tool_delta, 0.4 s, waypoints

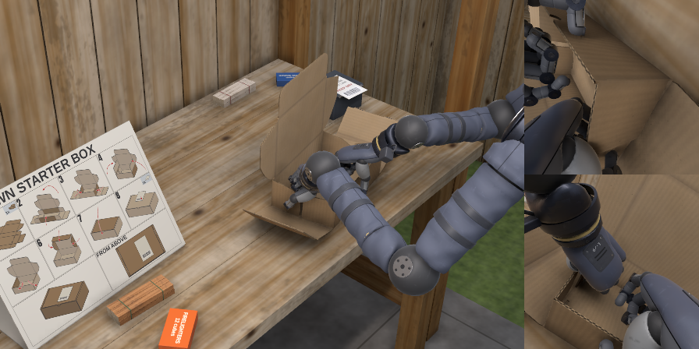R 191 1121 1527, -23 97 -8, -88 -17 44, 29, tips 16 16 107, 16 77 107, 6 44 74, -10 40 66, -21 39 60. L 74 1158 1516, -62 77 15, -48 -22 -85, 0, tips 15 -35 107, 20 -49 106, 7 -45 63, -10 -43 56, -22 -42 51. Base. Camera 1180, 0 58 82, 100 -1 0

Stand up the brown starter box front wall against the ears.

R500502501500500500499t500501499i500500500m500500500r500500500l500500500 L502500506502477495501t504479486i503515490m500500500r500500500l500500500
